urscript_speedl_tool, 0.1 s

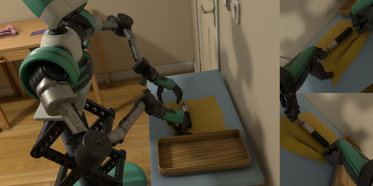R 14 898 1027, 4 100 2, 99 -4 15, 0, tips 13 52 119, 22 54 125, 3 58 125, -12 50 122, -28 52 109. L -2 883 1218, 2 100 -2, -99 2 15, 60, tips 15 -9 125, 21 -84 125, 4 -84 125, -12 -85 121, -27 -87 109. Base. Camera 1673, -9 55 83, 99 16 0

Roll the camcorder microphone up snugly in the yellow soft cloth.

speedl(in_tool([0.000, 0.000, 0.000, 0.00, 0.00, 0.00]), a=5) # right
rq_move(255) # right
set_thumb([0.000, 0.000, 0.000]) # right
set_index([0.000, 0.000, 0.000]) # right
set_middle([0.000, 0.000, 0.000]) # right
set_ring([0.000, 0.000, 0.000]) # right
set_little([0.000, 0.000, 0.000]) # right
speedl(in_tool([0.006, 0.016, -0.003, 0.00, 0.00, 0.00]), a=5) # left
rq_move(96) # left
set_thumb([0.000, 0.000, 0.000]) # left
set_index([0.000, 0.000, 0.000]) # left
set_middle([0.000, 0.000, 0.000]) # left
set_ring([0.000, 0.000, 0.000]) # left
set_little([0.000, 0.000, 0.000]) # left
set_base([0.000, 0.000, 0.00])
